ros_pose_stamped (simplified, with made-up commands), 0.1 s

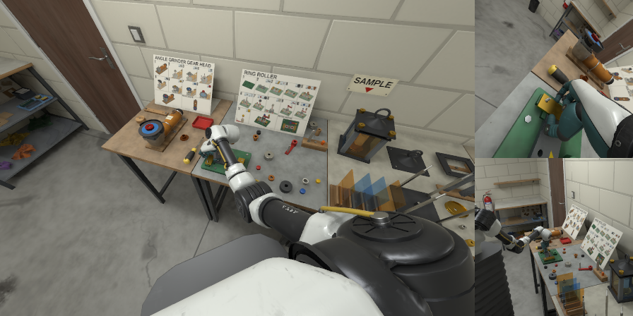R 593 -101 24, 1 -2 -100, 63 78 -1, 16, tips 17 25 107, 17 67 108, 6 45 63, -10 43 55, -22 42 51. Base. Head -22 52. Camera 62 -30 701, 57 -23 -79, -38 -93 0
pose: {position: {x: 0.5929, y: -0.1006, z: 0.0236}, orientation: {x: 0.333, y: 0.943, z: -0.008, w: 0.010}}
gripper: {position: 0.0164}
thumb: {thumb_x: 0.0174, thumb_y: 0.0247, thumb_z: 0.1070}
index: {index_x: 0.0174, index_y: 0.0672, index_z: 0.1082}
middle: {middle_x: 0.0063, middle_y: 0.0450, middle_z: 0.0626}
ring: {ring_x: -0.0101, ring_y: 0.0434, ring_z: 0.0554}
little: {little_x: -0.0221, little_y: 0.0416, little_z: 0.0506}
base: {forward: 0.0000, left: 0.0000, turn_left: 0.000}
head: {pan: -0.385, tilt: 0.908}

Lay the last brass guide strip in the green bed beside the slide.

pose: {position: {x: 0.5933, y: -0.1002, z: 0.0268}, orientation: {x: 0.332, y: 0.943, z: -0.007, w: 0.009}}
gripper: {position: 0.0199}
thumb: {thumb_x: 0.0164, thumb_y: 0.0217, thumb_z: 0.1071}
index: {index_x: 0.0174, index_y: 0.0702, index_z: 0.1082}
middle: {middle_x: 0.0063, middle_y: 0.0450, middle_z: 0.0625}
ring: {ring_x: -0.0102, ring_y: 0.0437, ring_z: 0.0553}
little: {little_x: -0.0218, little_y: 0.0416, little_z: 0.0506}
base: {forward: -0.0001, left: -0.0001, turn_left: 0.000}
